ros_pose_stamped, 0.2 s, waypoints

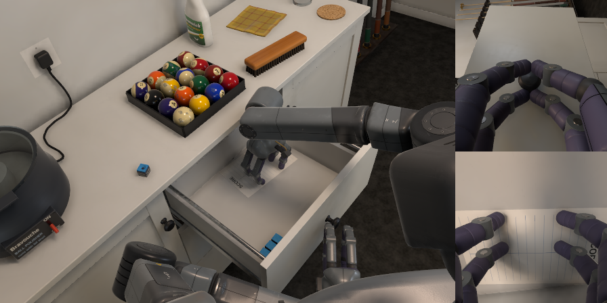R 704 107 17, 0 0 -100, -62 79 0, 64, tips 22 -42 176, 22 41 176, -22 41 176, -22 -41 176. L 431 -39 82, 98 -18 0, 0 0 -100, 0, tips 22 8 175, 22 -8 176, -22 -10 177, -22 8 176. Camera -29 173 952, 66 4 -75, -5 -99 -10
right_pose: {position: {x: 0.7045, y: 0.1075, z: 0.0174}, orientation: {x: -0.325, y: 0.946, z: 0.000, w: 0.000}}
right_gripper: {position: 0.0636}
right_thumb: {thumb_x: 0.0221, thumb_y: -0.0417, thumb_z: 0.1757}
right_index: {index_x: 0.0221, index_y: 0.0412, index_z: 0.1758}
right_middle: {middle_x: -0.0221, middle_y: 0.0412, middle_z: 0.1758}
right_ring: {ring_x: -0.0221, ring_y: -0.0414, ring_z: 0.1759}
left_pose: {position: {x: 0.4315, y: -0.0392, z: 0.0820}, orientation: {x: -0.452, y: 0.543, z: -0.545, w: 0.452}}
left_gripper: {position: 0.0000}
left_thumb: {thumb_x: 0.0221, thumb_y: 0.0077, thumb_z: 0.1754}
left_index: {index_x: 0.0221, index_y: -0.0085, index_z: 0.1759}
left_middle: {middle_x: -0.0221, middle_y: -0.0101, middle_z: 0.1765}
left_ring: {ring_x: -0.0221, ring_y: 0.0075, ring_z: 0.1762}

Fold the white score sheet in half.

right_pose: {position: {x: 0.7050, y: 0.1062, z: 0.0103}, orientation: {x: -0.325, y: 0.946, z: -0.001, w: -0.001}}
right_gripper: {position: 0.0640}
right_thumb: {thumb_x: 0.0221, thumb_y: -0.0420, thumb_z: 0.1758}
right_index: {index_x: 0.0221, index_y: 0.0416, index_z: 0.1762}
right_middle: {middle_x: -0.0221, middle_y: 0.0416, middle_z: 0.1762}
right_ring: {ring_x: -0.0221, ring_y: -0.0415, ring_z: 0.1762}
left_pose: {position: {x: 0.4338, y: -0.0493, z: 0.0837}, orientation: {x: -0.443, y: 0.550, z: -0.552, w: 0.444}}
left_thumb: {thumb_x: 0.0221, thumb_y: 0.0056, thumb_z: 0.1745}
left_index: {index_x: 0.0221, index_y: -0.0053, index_z: 0.1747}
left_middle: {middle_x: -0.0221, middle_y: -0.0029, middle_z: 0.1737}
left_ring: {ring_x: -0.0221, ring_y: 0.0014, ring_z: 0.1741}
